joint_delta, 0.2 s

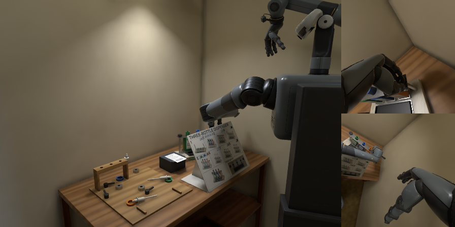R joints 143 30 -81 63 -69 104 -149, 386 117 691, -7 -39 -92, 89 39 -23, 96, tips 17 -13 122, 29 106 123, 6 107 125, -18 107 121. L joints 34 53 -40 80 25 -78 84, 655 439 170, 0 1 -100, -58 -82 -1, 21, tips 16 -27 124, 25 -65 125, 6 -63 124, -13 -41 60. Torso joints 791. Base. Camera -967 267 653, 93 29 -23, 29 -96 -1

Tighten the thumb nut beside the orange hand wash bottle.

R499499499498499500498500t500500500i500500500m500500500r500500500 L462577497548584674290485t502482495i499511497m500507497r500500498 B500500500
